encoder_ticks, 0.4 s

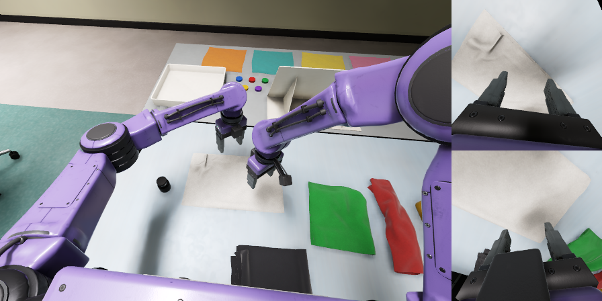R joints 139 -10 23 109 -6 -37 5, 436 -74 109, 0 -1 -100, 66 -75 1, 65. L joints 78 12 94 65 -64 -109 -57, 567 36 100, -7 1 -100, 59 -81 -5, 69. Torso joints 718. Base. Head 6 54. Camera 123 7 683, 58 6 -81, 10 -100 0
3634,1930,2310,3285,1981,1632,2109,65,2934,2188,3122,2783,1320,812,1398,69,718,0,0,2048,2113,2667

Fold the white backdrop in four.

3629,1897,2338,3281,1982,1642,2282,65,2924,2169,3131,2758,1316,811,1273,69,717,0,0,2048,2113,2668
